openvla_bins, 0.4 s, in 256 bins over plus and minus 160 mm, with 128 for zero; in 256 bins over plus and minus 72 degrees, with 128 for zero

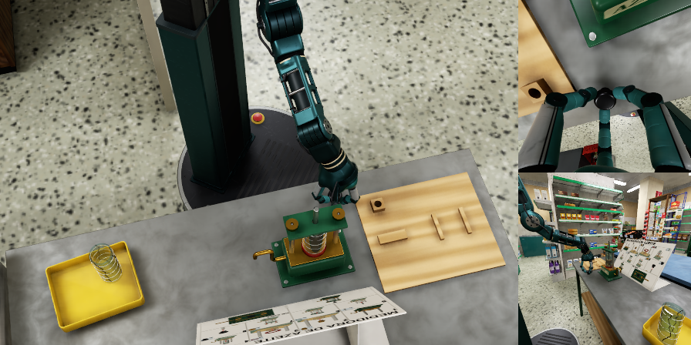R 190 56 1831, 4 48 88, -80 -51 31, 30, tips 0 -22 152, 20 12 152, -21 12 152. Base. Camera 1668, -4 -48 -88

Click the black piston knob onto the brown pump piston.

128 123 118 128 128 128 22 128 133 125 121 124 124 135 124 124 128 128 128
